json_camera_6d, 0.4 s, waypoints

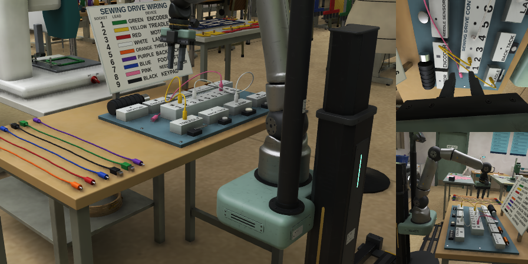R -75 -220 1650, -10 97 22, 85 19 -49, 28. Base. Camera 539, 1 -94 -34
{"arm": {"position": [-0.075, -0.220, 1.650], "rotation": [0.513, -0.137, 0.847, 0.853, 0.192, -0.485], "gripper": 0.028}, "base": [0.000, 0.000, 0.000]}

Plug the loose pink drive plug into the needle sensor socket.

{"arm": {"position": [-0.096, -0.171, 1.652], "rotation": [0.535, 0.002, 0.845, 0.827, 0.203, -0.525], "gripper": 0.028}, "base": [0.000, 0.000, 0.000]}
